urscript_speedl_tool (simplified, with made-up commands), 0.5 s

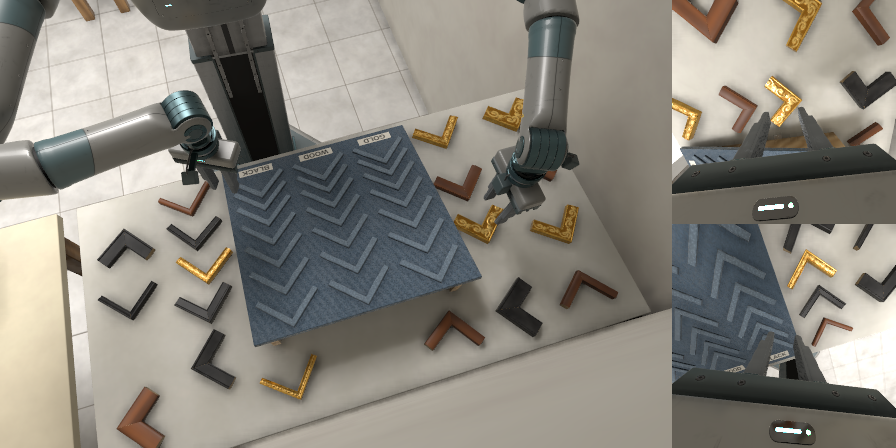R -268 905 455, 0 100 0, -98 0 20, 37. L 350 961 419, 0 100 0, 28 0 -96, 52. Base. Camera 1086, -2 93 37, 100 2 0

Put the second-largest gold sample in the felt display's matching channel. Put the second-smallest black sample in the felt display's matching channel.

right: speedl(in_tool([0.087, 0.076, 0.103, 0.00, 0.00, 0.41]), a=5)
right: rq_move(182)
left: speedl(in_tool([-0.023, 0.003, 0.036, 0.00, 0.00, 0.70]), a=5)
left: rq_move(151)
set_base([0.000, 0.000, 0.000])
